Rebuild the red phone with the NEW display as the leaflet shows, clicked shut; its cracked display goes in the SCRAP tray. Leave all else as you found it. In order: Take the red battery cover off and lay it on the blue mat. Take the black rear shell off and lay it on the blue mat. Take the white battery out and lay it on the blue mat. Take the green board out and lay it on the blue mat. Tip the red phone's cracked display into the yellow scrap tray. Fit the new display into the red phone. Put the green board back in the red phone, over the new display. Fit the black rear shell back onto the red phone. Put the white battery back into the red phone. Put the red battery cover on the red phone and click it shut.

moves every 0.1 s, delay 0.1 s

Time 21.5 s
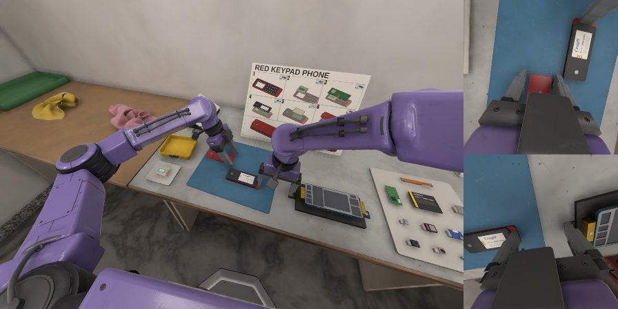C548 R540621326502600499594498466094e559512265 L503619358543589484466500406057e413578315 E511548

R484486505 L498483479505500514500
R473495509 L498492474507500519500e507479503
R466503513499500500500e490511515 L497499472508500521500e509480503
R469509511e494513519 L496502472508500522500e512480504
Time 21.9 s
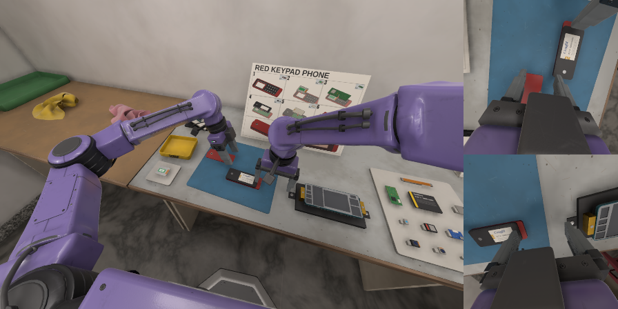C548 R534617328502600500594499466094e556512266 L503615352530595489466500406057e415571316 E511548

R480513507499500499500e496512518 L496502471508500522500
R491515503499500498500e496510513 L497504474508500520500
R497514501499500498500e497508510 L497507479506500516500
R500512500499500497500e499507508 L497509486504500511500
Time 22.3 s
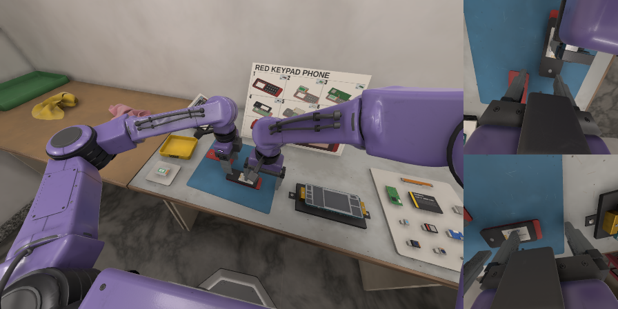C548 R528621331503600499594497466094e555516271 L501616343505600499466500406057e419565317 E511548

R500514500e499507509
R501515500498500496500e498507509
hold
R501515499
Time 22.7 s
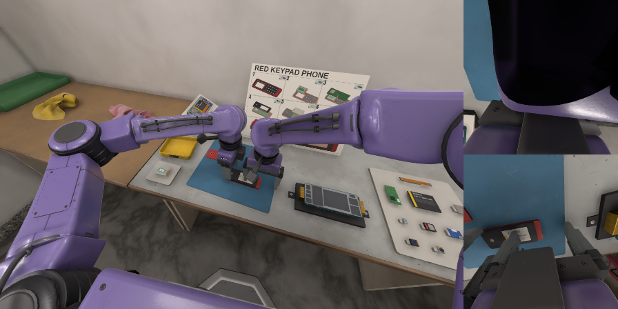C548 R528621331502600500594498466093e558516273 L501618341500600500466500406057e420564319 E511548

hold
hold
L500510503
L500517503
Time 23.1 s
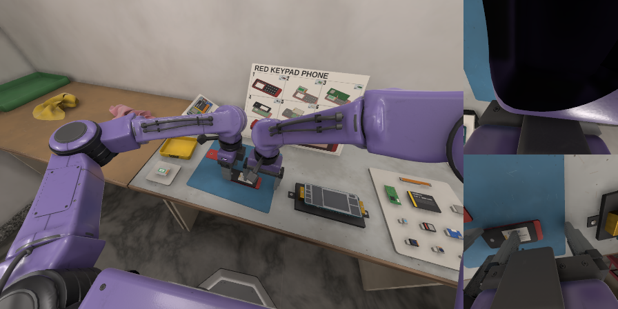C548 R528621331502600500594499466093e558516273 L501618341500600500466500406057e420564319 E511548

L500518503499500500500
hold
L500506502
hold
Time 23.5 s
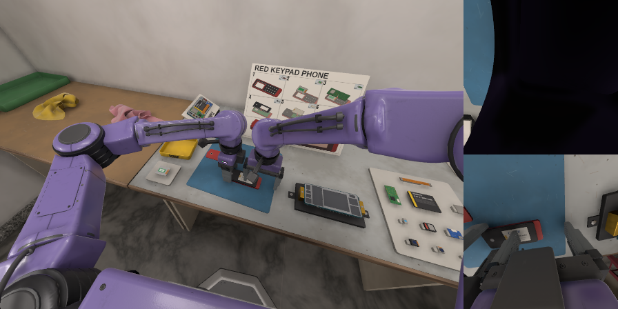C548 R528621331501600500594499466093e558516273 L501622341500600500466500406057e420566319 E511548

hold
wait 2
L499500503
hold
hold
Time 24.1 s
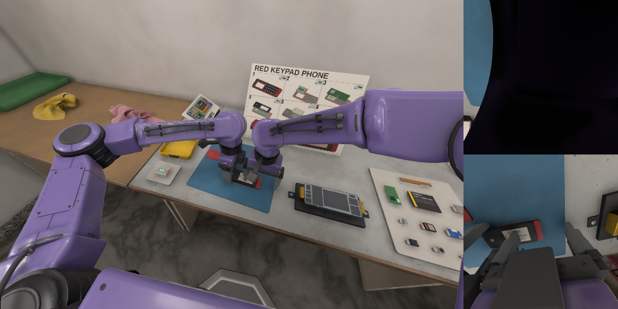C548 R528621331501600500594499466093e558516273 L501622341500600500466500406057e420566319 E511548

hold
hold
L499502502499500499460
L499502502499500499460
L500502503500500499490
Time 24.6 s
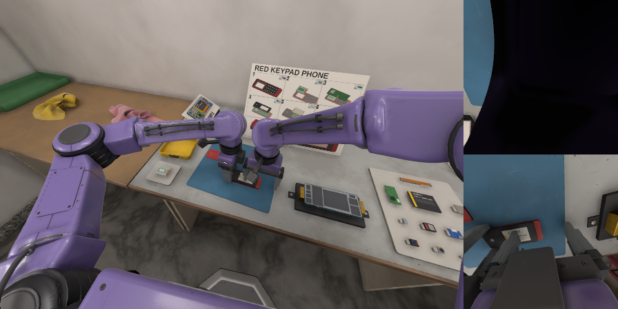C548 R528621331501600500594499466093e558516273 L501622341500600500466500406048e420566319 E511548

L500502503500500500490
L500502503500500500490
hold
L500500503
L500497503
L500493503
L500489502
L500487502
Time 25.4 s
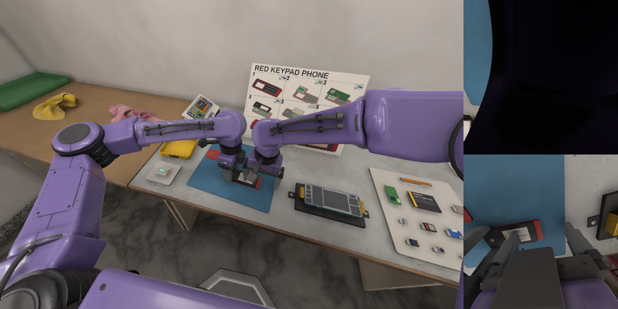C548 R528621331501600500594499466093e558516273 L501620341500600500466500406048e420565319 E511548

hold
hold
hold
L499502503
hold
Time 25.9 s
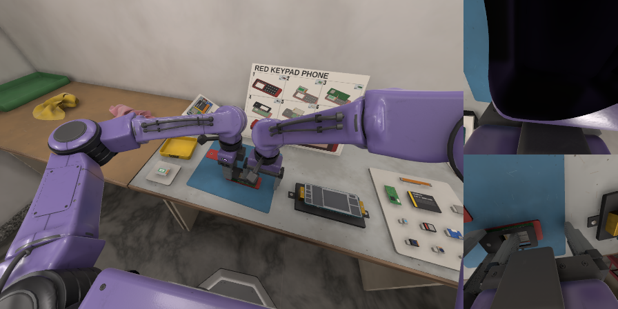C548 R528621331501600500594499466093e558516273 L501618341500600500466500406048e420563318 E511548

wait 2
R501500499498500496500
R501485499498500498500
R501473499499500499500
R501464500501500500500
R502472498501500501500
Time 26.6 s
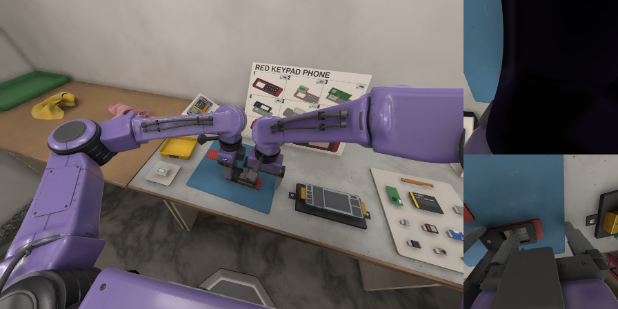C548 R528616330502600499594498466094e560513268 L501619340500600499466499406048e421563317 E511548

hold
R501495500
hold
hold
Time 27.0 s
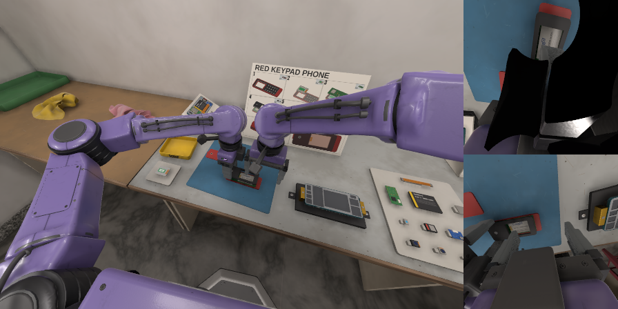C548 R528611330501600499594499466094e561512267 L501619340500600500466500406048e421563317 E511548

hold
hold
hold
L500500498
L501499497
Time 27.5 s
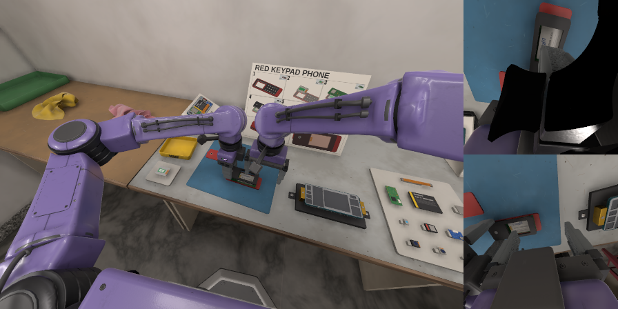C548 R528611330501600499594499466094e561512267 L501619340500600500466500406048e420563317 E511548

hold
hold
hold
R502500499 L501499502e501505501
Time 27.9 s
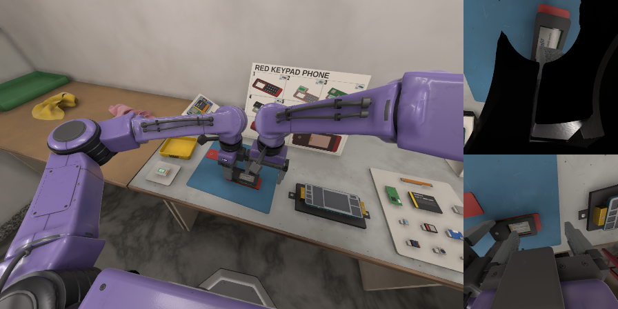C548 R528611330501600499594499466094e561512267 L501618340500600500466500406048e421563317 E511548

R512499495500499500500 L506496510
R524499491500497500466 L513493520
R531499489500492500500 L521496533
R531499489500485500500 L527502540
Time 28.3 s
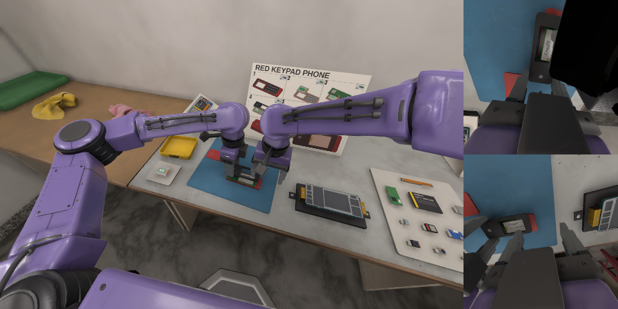C548 R534611328501600500595499469060e565511265 L505617345500600499466499406048e425563319 E511548

R525500491500480500500 L523512536501500500500e533511508
R518500493500477500500 L516519525
R513500495500476500500 L508519514
R510500495500476500500 L504515506
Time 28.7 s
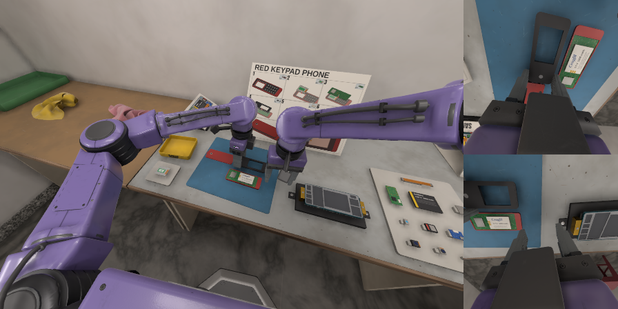C548 R541611325501600500600499492060e572510263 L510621354500600499466499406048e434567321 E511548

R510500496500476501500 L501509502
R510500496500477501500e524505500
R509500497500481501500
R507500497500485500500
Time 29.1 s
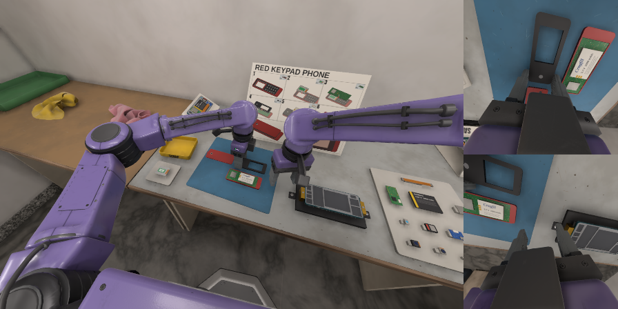C548 R544611324500600500599500517060e579511263 L511623355500600500466500406048e434568321 E511548

L500500500
R502500499500495500500
hold
hold
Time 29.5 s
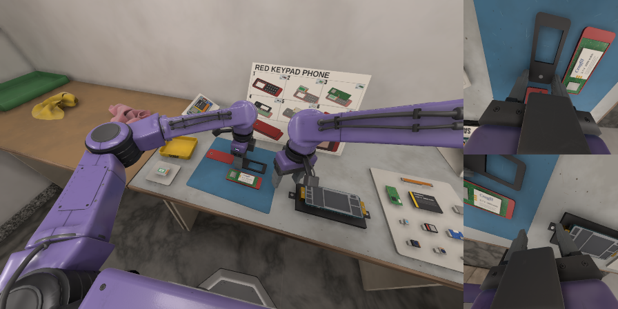C548 R545610324500600500597500525060e582512262 L511623355500600500466500406048e434568321 E511548

hold
L500500500500500500510
hold
hold
hold
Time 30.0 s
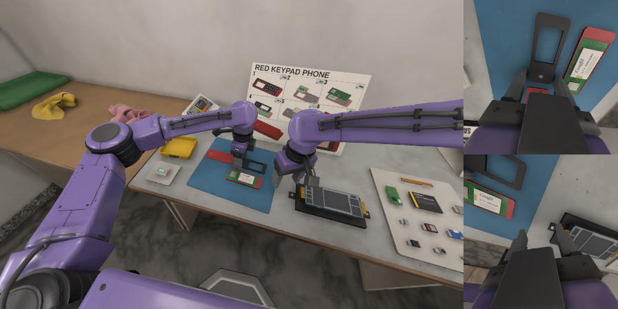C548 R545611324500600500597500525060e582512262 L511623355500600500466500406058e434568321 E511548

R500500500500499500500 L500499500
R499501501502495500500 L500497500
R498502501503490501500 L500492499
R497503502505484502500 L502485491
R497503502507479503500 L504479480500500500486
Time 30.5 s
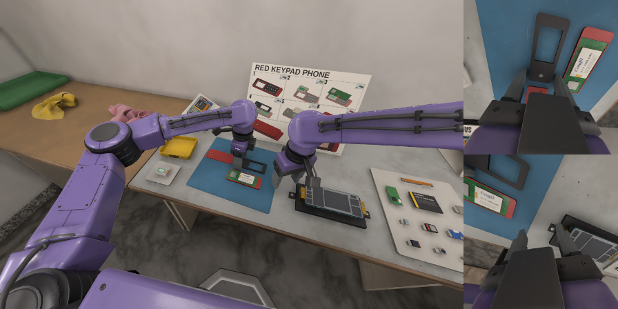C548 R544611325498600504593500536060e583512262 L511620354500600500466500406058e434566321 E511548

R497503502508477503500 L508481464e496487498
R496503502508476504500 L510487451e496489498
R495503502508476505500 L510496450
R495503502507475505500 L508502458
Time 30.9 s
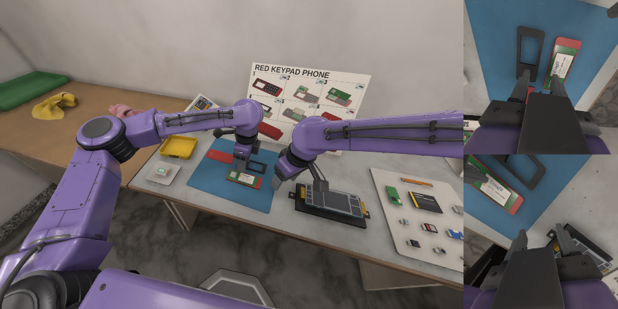C548 R543612325493599510583500557060e590514262 L514616342500600501466501406044e433562320 E511548

R495503503507475506500 L505504472
R495503502507475506500
R495504502506476507500e532520502
R495503501506476507500e532522503
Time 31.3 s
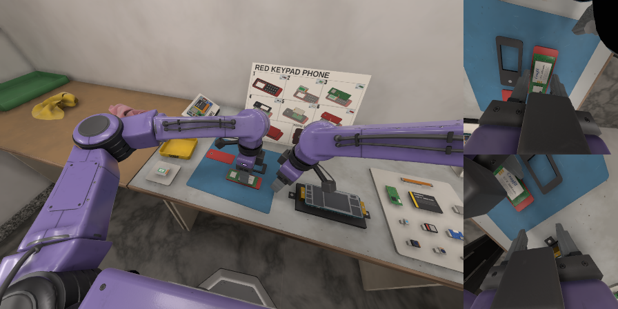C548 R541613326483597514564500577060e598519262 L515617335500600500466500406044e432561320 E511548

R495503501505476507500e531525504
R495503501505477507500
R496503500504480506500
R497502500503484505500
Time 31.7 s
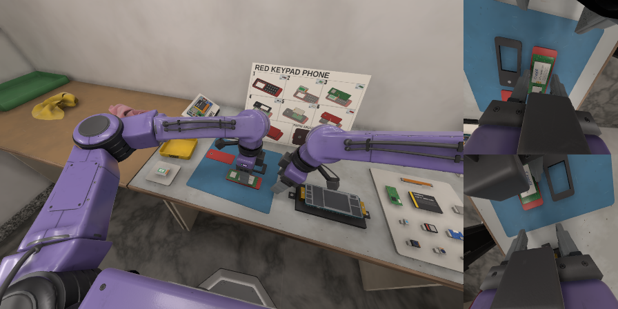C548 R540614326472595513542500591060e607526264 L515618335500600500466500406044e432562320 E511548

R498501500502490504500
hold
R499500500500498501500
hold
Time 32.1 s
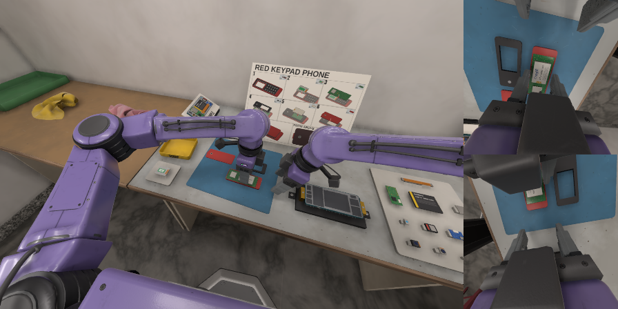C548 R539614326468594512534500594060e610529264 L515617335500600500466500406044e432562320 E511548

hold
hold
L501508500
L500515500
L500515500
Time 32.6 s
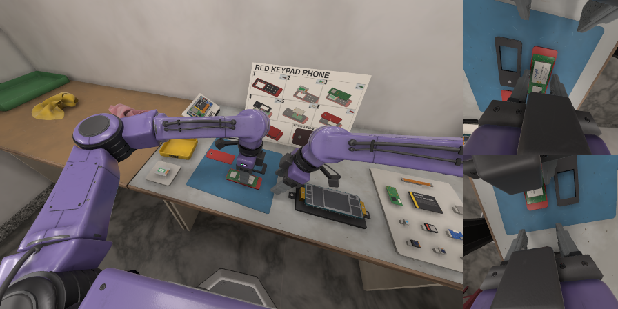C548 R539615326468594512534500594060e610529264 L515618335500600500466500406044e433562320 E511548

hold
hold
hold
hold
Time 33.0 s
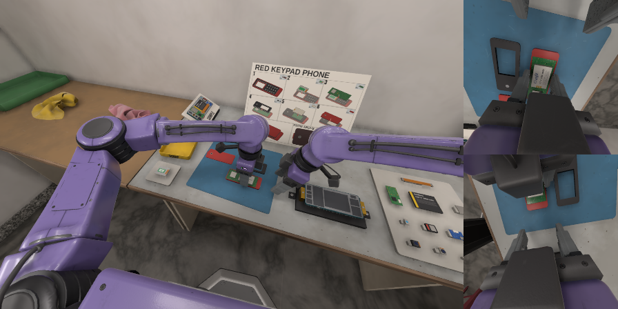C548 R539615326468594512534500594060e610529264 L515622335500600500466500406044e433563320 E511548

L500500500500500500485
hold
hold
hold
